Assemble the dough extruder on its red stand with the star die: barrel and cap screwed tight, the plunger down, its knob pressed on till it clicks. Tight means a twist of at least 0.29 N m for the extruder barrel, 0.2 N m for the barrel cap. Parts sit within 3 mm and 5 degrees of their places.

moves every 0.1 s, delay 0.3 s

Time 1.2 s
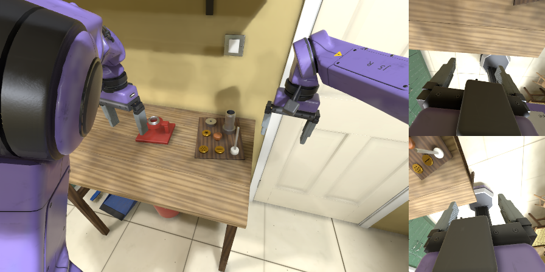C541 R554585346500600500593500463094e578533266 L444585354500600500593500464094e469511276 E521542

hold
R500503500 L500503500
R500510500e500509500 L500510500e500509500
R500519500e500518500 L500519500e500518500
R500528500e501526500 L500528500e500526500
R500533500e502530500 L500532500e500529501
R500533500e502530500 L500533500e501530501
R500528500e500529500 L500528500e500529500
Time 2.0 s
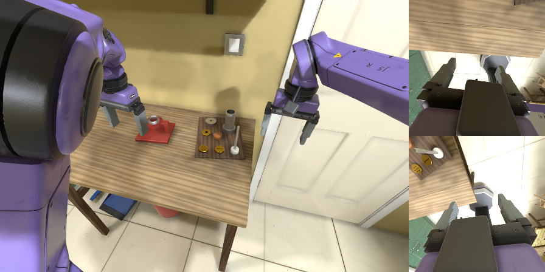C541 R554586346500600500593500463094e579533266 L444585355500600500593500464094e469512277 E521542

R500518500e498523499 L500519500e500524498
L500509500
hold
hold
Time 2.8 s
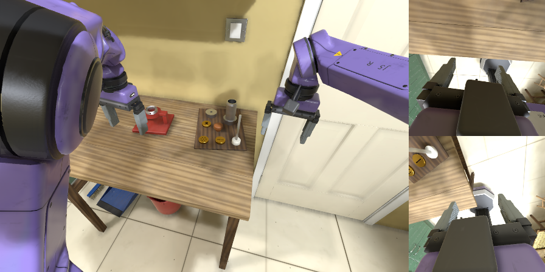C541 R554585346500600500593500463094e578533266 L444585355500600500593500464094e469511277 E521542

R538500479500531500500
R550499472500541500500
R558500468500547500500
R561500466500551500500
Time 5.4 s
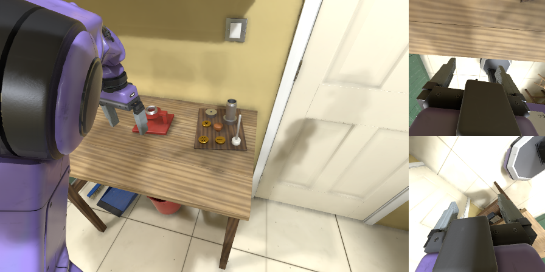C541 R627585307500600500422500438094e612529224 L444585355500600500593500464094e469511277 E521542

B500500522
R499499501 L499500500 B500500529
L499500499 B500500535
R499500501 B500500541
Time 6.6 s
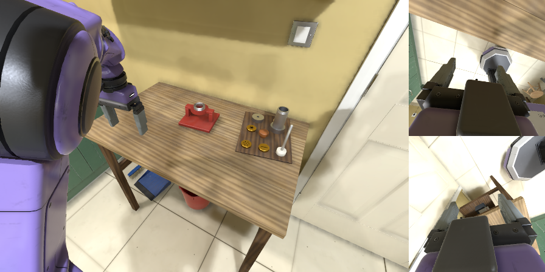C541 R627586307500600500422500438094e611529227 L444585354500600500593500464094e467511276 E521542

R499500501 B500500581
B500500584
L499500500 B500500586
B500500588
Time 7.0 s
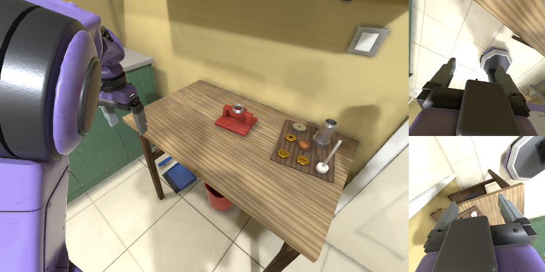C541 R627585307500600500422500438094e612529224 L443585354500600500593500464094e469511276 E521542

B500500589
B500500590
B500500590
B500500590
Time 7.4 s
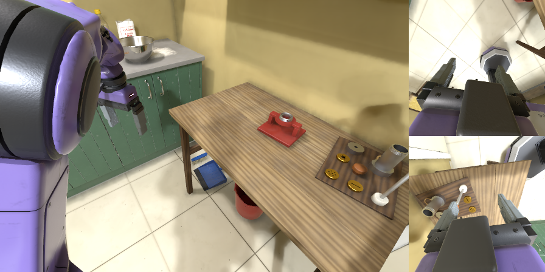C542 R627586307500600500422500438094e611529228 L443585354500600500593500464094e467511275 E521542

B500500589
B500500587
B500500586
B500500584
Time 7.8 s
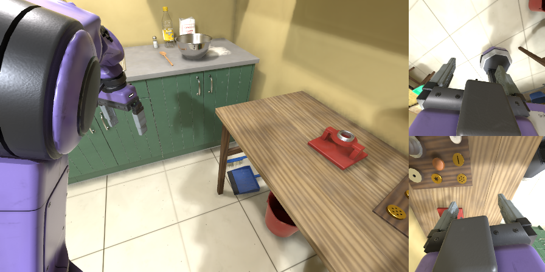C542 R627586307500600500422500438094e612529224 L443585354500600500593500464094e469511276 E521542

B500500581
B500500577
B500500574
B500500570
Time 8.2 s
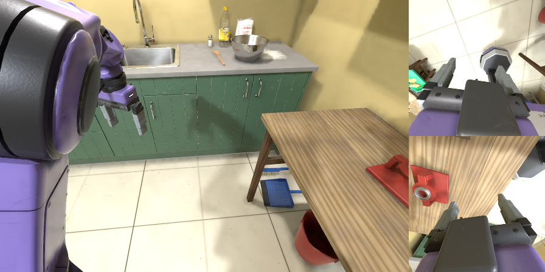C541 R627586307500600500422500438094e612529225 L443585354500600500593500464094e469511276 E521542

B500500566
R500499499 B500500561
B500500556
L501500500 B500500550
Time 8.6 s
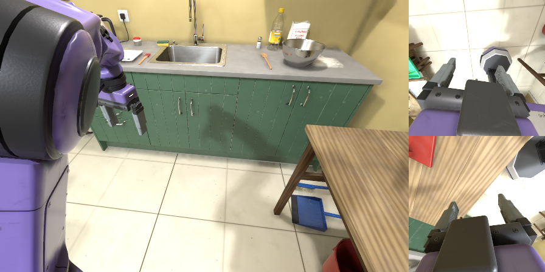C541 R627586307500600500422500438094e612529225 L443585354500600500593500464094e469511276 E521542

R501500499 B500500544
B500500539
L501499500 B500500533
R501500499 B500500527
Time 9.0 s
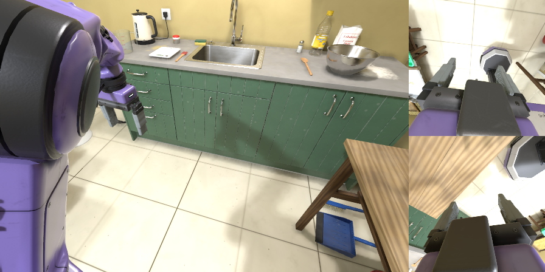C541 R627585307500600500422500438094e612529224 L443585354500600500593500464094e469511276 E521542

B500500520
B500500513
R501500498 L502500500 B500500507
B501500500
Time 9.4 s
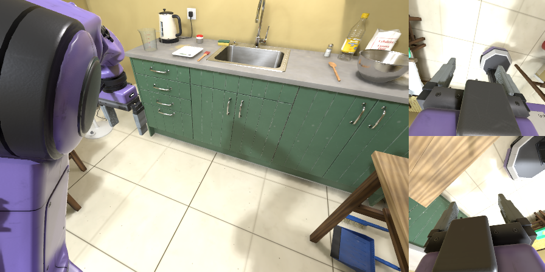C542 R627585307500600500422500438094e612529224 L443585354500600500593500464094e469511276 E521542

B504500492
R500500500 B508500483
B513500475
R501501501 B517500467
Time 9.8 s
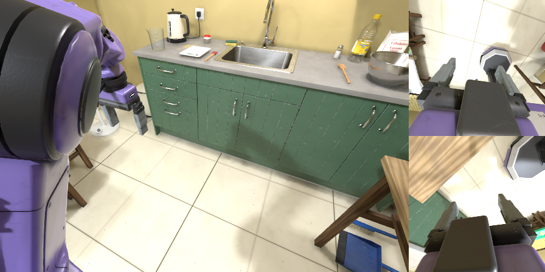C541 R627585307500600500422501438094e612529224 L444585354500600500593500464094e469511276 E521542

B521499459
R501501500 L501500501 B525499452
R502501499500501501500 B529499446
L502500501 B532498440
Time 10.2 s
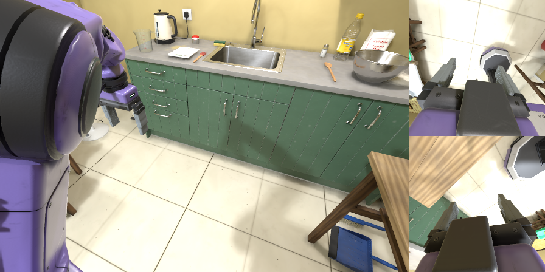C541 R627585307500600500422501438094e612529224 L444585355500600500593500464094e469511277 E521542

R501501500 B535498433
R501500499 B538498429
R501500499 B540497425
B542497420
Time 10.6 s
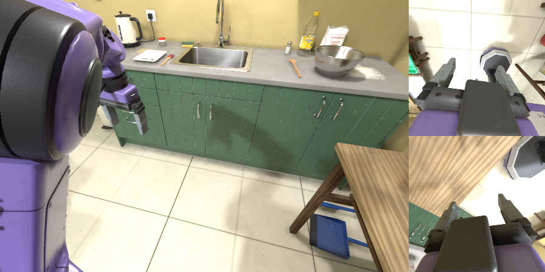C541 R627585307500600500421500438094e612529224 L444585355500600500593500464094e469511277 E521542

B544497418
B545497416
L501500500 B546496413
R501500499 B546496412
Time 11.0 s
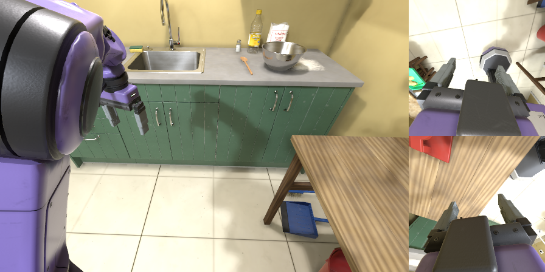C541 R627585306500600500421500438094e612529223 L444585355500600500593500464094e469511276 E521542

B546496414
L501499499 B546496415
B545496416
B544496419
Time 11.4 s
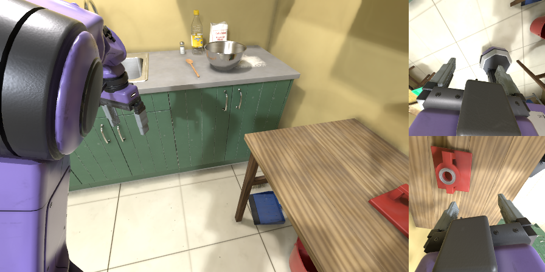C542 R627585306500600500421500438094e612529223 L444585355500600500593500464094e469511276 E521542

B542497422
B540497427
B537497430
B535497435
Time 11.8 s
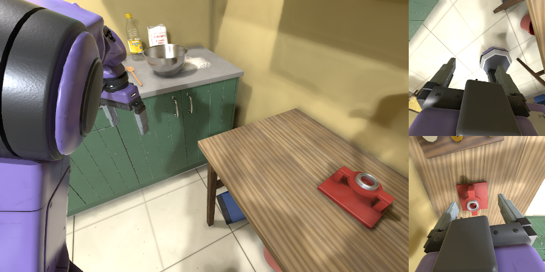C542 R627585306500600500421500438094e612529223 L444585355500600500593500464094e469511276 E521542

B532498441
R499500500 L499500499 B528498449
B524498455
R498499500 B521498461
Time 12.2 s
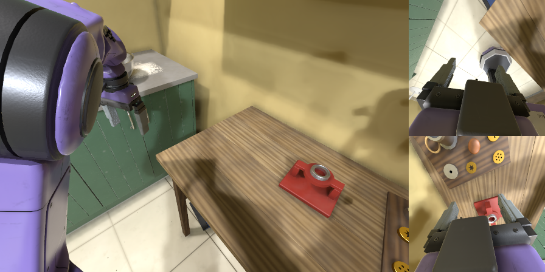C542 R627585306499600500421500438094e612529223 L444585355500600500593500464094e469511276 E521542

B517499469
L499499499 B512499478
B508499485
R498498500 L497499498 B504499491
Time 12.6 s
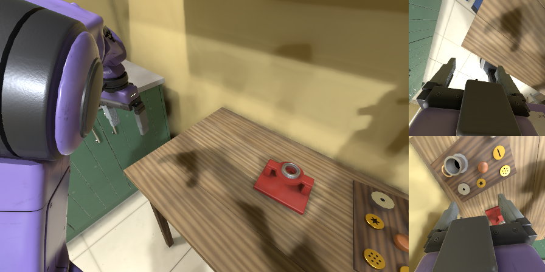C542 R627586306499600500421500438094e612529223 L444585354500600500593500464094e470511277 E521542

hold
hold
R499500500 L499500500
hold
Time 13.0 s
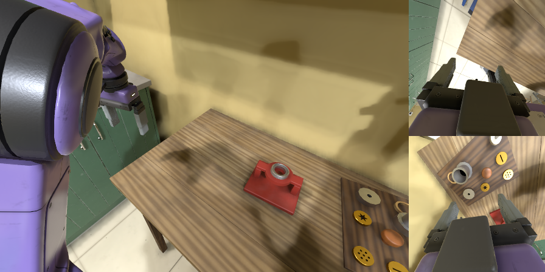C542 R627586306499600500421500438094e612529224 L444585354500600500593500464094e469511276 E521542

hold
hold
hold
B500500500
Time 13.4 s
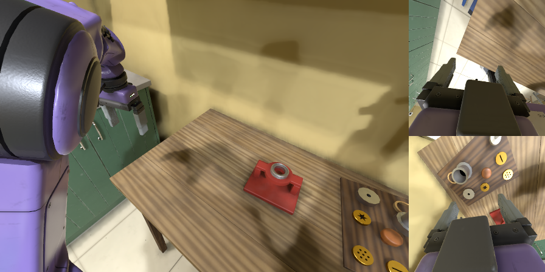C541 R627585307500600500421500438094e612529224 L444585354500600500593500464094e469511276 E521542

E487501
E461502
E427503
E394504
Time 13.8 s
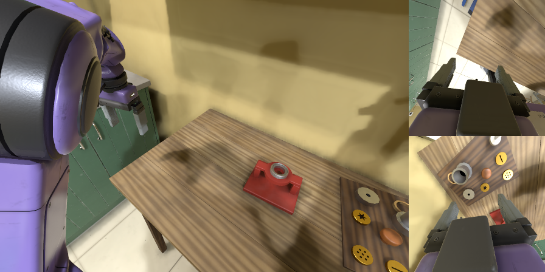C541 R627585307500600500421500438094e612529224 L444585354500600500593500464094e469511276 E521542

E370505
E359506
E363506
E382505
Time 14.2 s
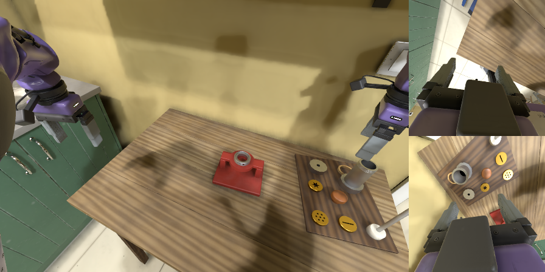C542 R598585341499600500443500418094e608529258 L409584332500600500600500493094e456511265 E504542

E414504
hold
hold
hold
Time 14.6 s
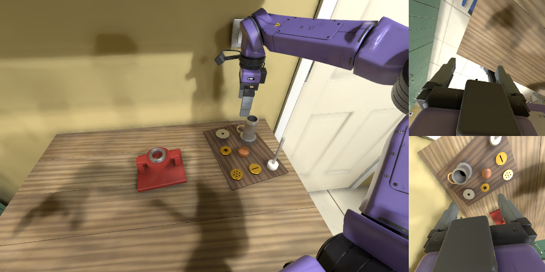C544 R524585377499600500495500400094e576528311 L368584269500600500588500547094e443511237 E472544

hold
hold
hold
hold
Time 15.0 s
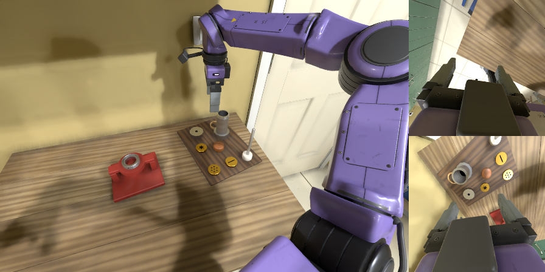C544 R506585378499600500507500400094e566528320 L364584253500600500582500557094e443510230 E465544

R493509493500496500468
R486520487500492500500
R479538480500488500500
R476553478500486500500
R478566479500487500500
R482572483500490500500
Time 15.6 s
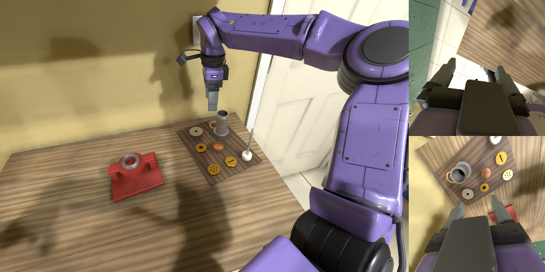C544 R504587377500600500510500401062e566528320 L364584253500600500582500557094e442510231 E465544

R489570489
R493563493500496501500
R497549496
R499535498
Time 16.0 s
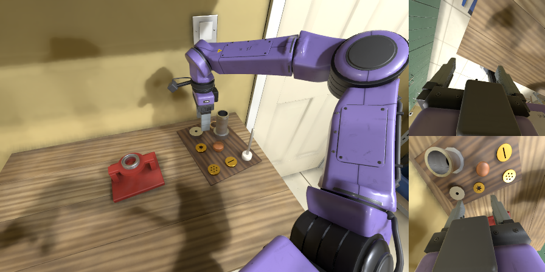C544 R498605371500600500523500403062e565533324 L364584253500600500582500557094e443510231 E465544

R500520499
hold
hold
R500501500
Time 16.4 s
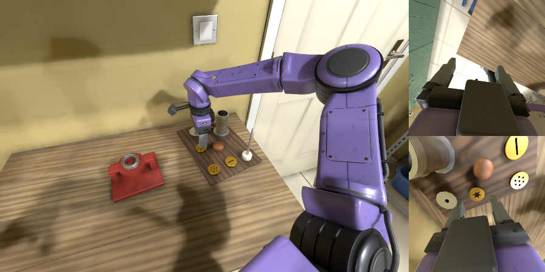C544 R496622369500600500527500404062e564539329 L364584253500600500582500557094e443510230 E465544

hold
hold
hold
R500509500
R501517500
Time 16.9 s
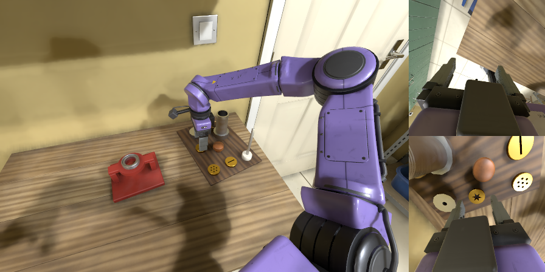C544 R496624369500600500527500404062e564540329 L364584253500600500582500557094e443510231 E465544

R501522500
R501521500
R500514500
hold
hold
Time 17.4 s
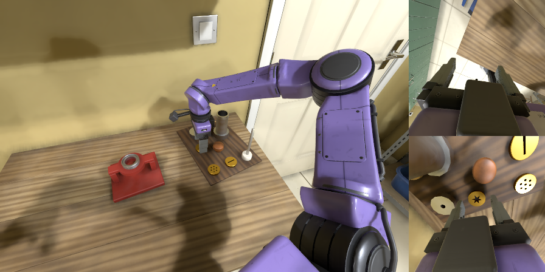C544 R496627369500600500527500404062e563541330 L364584253500600500582500557094e443510231 E465544

hold
hold
R500500500500500500460
R500500500500500500460
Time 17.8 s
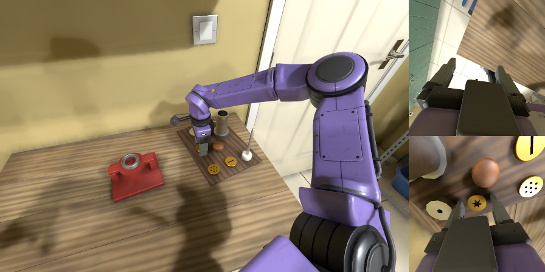C544 R496632369500600500527500404062e563543331 L364584253500600500582500557094e443510231 E465544

R500500500500500500460
R500500500500500500490
R500500500500500500490
R500500500500500500490
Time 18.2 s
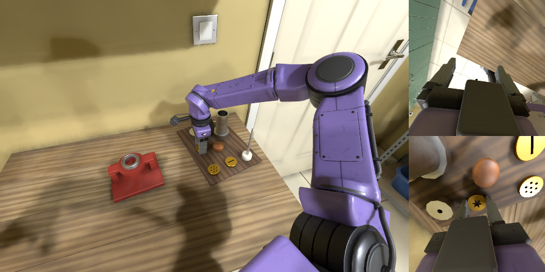C544 R496632369500600500527500404041e563543331 L364584253500600500582500557094e443510230 E465544

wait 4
R496487498500499500500e497491496
R490474495500497500500
R476459487500493500500
R461453478500488499500
R446454471500483499500
R437459466500480500500
R431466463500479500500
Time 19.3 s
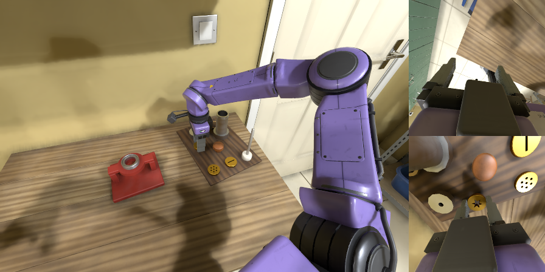C544 R494628368500600500528500404041e561540329 L364584253500600500582500557094e442510230 E465544

R429471461500478500500
R428477460500478500500
R428480460500478501500
R433486463499479501500e445500488
